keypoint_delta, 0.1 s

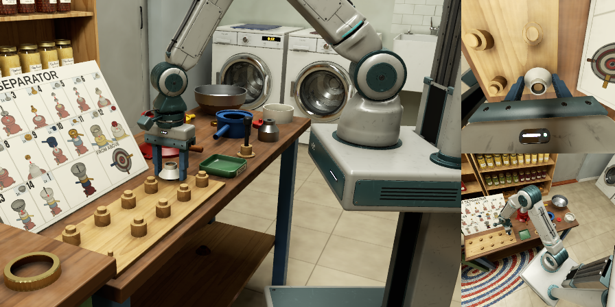R -129 425 1026, 0 100 1, -91 0 41, 57. Base. Camera 451, 1 34 94, 100 -3 0

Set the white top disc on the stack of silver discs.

R500495500496499502504499498 B500500500
